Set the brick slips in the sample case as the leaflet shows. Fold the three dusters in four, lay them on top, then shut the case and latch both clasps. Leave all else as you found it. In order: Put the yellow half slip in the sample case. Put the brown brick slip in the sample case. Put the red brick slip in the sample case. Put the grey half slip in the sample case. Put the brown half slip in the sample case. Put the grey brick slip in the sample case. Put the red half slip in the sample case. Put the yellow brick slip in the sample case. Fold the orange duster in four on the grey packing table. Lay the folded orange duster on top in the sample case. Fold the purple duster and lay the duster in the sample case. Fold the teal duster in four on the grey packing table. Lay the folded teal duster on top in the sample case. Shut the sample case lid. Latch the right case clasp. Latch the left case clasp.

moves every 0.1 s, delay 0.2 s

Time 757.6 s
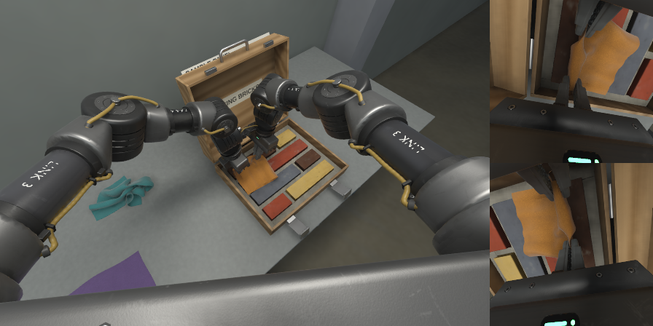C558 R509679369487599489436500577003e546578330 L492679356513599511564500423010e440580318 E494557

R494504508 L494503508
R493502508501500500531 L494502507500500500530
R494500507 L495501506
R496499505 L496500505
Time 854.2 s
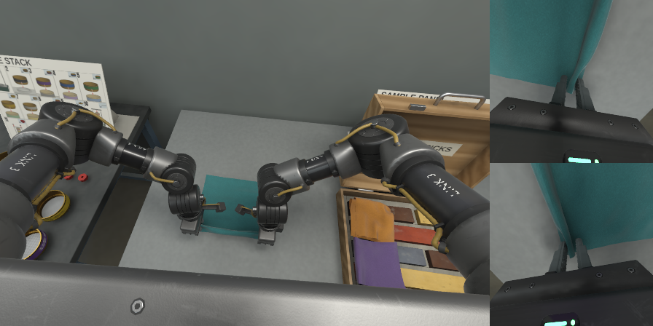C558 R516692301500600500512500599018e566591316 L461693308500600500488500401018e411589322 E504557

R500501498 L500501497
R500501497500500500504 L500501497500500500504
R499501497 L500501498
R499501497500500500504 L500501498500500500504
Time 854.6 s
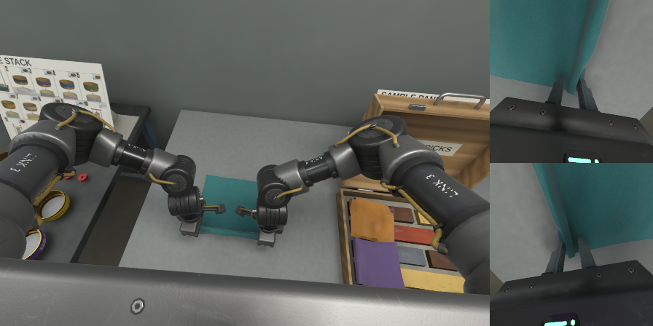C558 R515693300500600500512500599026e566592316 L461693307500600500487500401026e410589321 E504557

L499501497
R500500497500500500504 L499501497500500500504
R500501497 L499501497
R500501497500500500504 L500501497500500500504
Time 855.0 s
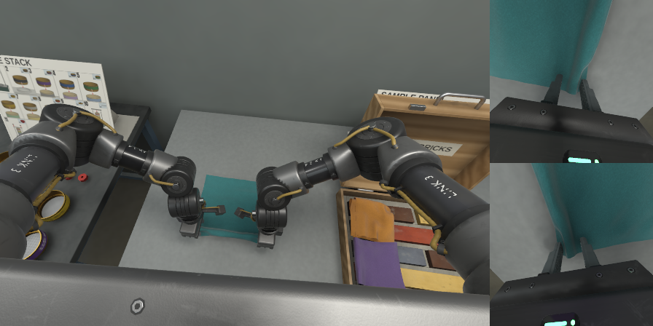C558 R515693299500600500512500599034e565592316 L461694306500600500488500401034e410590321 E504557

R500501498 L500501497
R500501497500500500504 L500501497500500500504
R500501497 L499501497
R499501497 L499501497
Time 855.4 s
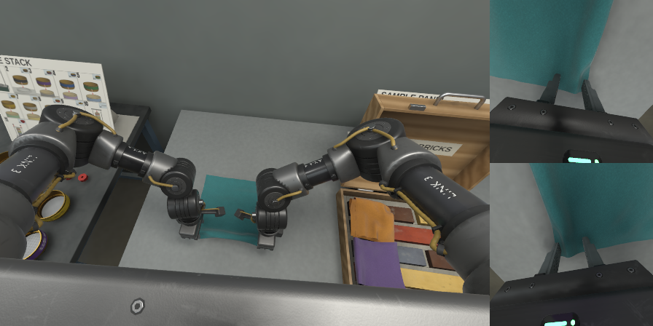C558 R515694298500600500512500599042e565593316 L460694305500600500488500401042e410590321 E504557

R499501497 L500501497
hold
hold
L500501499
